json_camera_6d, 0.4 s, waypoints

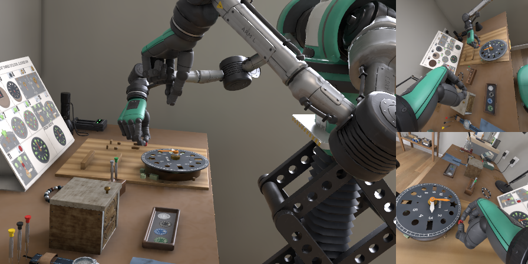R -154 39 1207, 18 97 19, -23 22 -95, 1, tips 18 34 107, 18 56 109, 6 44 64, -10 41 58, -22 41 52. L -51 -64 787, -9 96 26, 59 26 -77, 0, tips 14 -41 123, 18 -52 126, 6 -44 68, -10 -42 60, -21 -40 54. Base. Camera 1206, 10 -96 -26
{"right": {"position": [-0.154, 0.039, 1.207], "rotation": [0.958, -0.127, -0.257, -0.225, 0.224, -0.948], "gripper": 0.001, "thumb": [0.018, 0.034, 0.107], "index": [0.018, 0.056, 0.109], "middle": [0.006, 0.044, 0.064], "ring": [-0.010, 0.041, 0.058], "little": [-0.022, 0.041, 0.052]}, "left": {"position": [-0.051, -0.064, 0.787], "rotation": [0.804, -0.081, 0.589, 0.587, 0.262, -0.766], "gripper": 0.000, "thumb": [0.014, -0.041, 0.123], "index": [0.018, -0.052, 0.126], "middle": [0.006, -0.044, 0.068], "ring": [-0.010, -0.042, 0.060], "little": [-0.021, -0.040, 0.054]}, "base": [0.000, 0.000, 0.000]}

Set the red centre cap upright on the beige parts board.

{"right": {"position": [-0.164, 0.037, 1.273], "rotation": [0.859, 0.483, -0.168, -0.304, 0.218, -0.927], "gripper": 0.000, "thumb": [0.019, 0.042, 0.103], "index": [0.020, 0.049, 0.104], "middle": [0.006, 0.045, 0.062], "ring": [-0.011, 0.042, 0.056], "little": [-0.021, 0.041, 0.052]}, "left": {"position": [-0.050, -0.064, 0.787], "rotation": [0.804, -0.080, 0.589, 0.587, 0.261, -0.766], "gripper": 0.000, "thumb": [0.015, -0.043, 0.122], "index": [0.019, -0.049, 0.125], "middle": [0.006, -0.044, 0.068], "ring": [-0.010, -0.042, 0.060], "little": [-0.021, -0.040, 0.054]}, "base": [0.000, 0.000, 0.000]}
